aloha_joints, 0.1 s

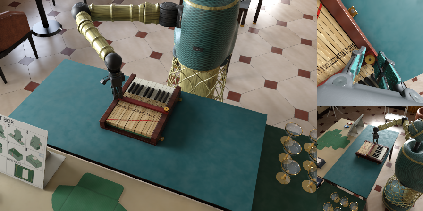R joints 99 74 79 124 -89 -87 -74, 583 -372 896, -1 -1 -100, -83 -56 1, 34. Torso joints 587. Base. Camera 1642 158 2050, -66 -18 -73, -28 96 2
[1.720, 1.293, 1.385, 2.162, -1.558, -1.523, -1.299, 0.30, 0.587, 0.000, 0.000, 0.000]

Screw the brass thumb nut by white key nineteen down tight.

[1.742, 1.291, 1.361, 2.163, -1.558, -1.518, -1.743, 0.30, 0.587, 0.000, 0.000, 0.000]
